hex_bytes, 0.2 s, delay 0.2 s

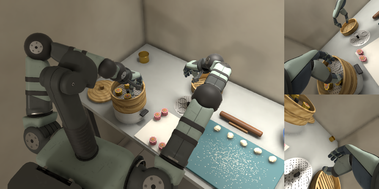R 156 862 931, -8 99 11, -53 -13 83, 30, tips 12 18 104, 18 60 105, 3 61 105, -11 61 102. L -87 819 831, -1 100 1, -44 0 -90, 43, tips 12 -11 105, 20 -67 106, 5 -67 105, -8 -34 56. Base. Camera 1022, -5 72 70, 100 7 0

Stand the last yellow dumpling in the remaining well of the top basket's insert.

800800800800800800A06800800800800800800800800800800800800A2A7D28F47FC7F09A4757800800800800800800800800800800800800800800800
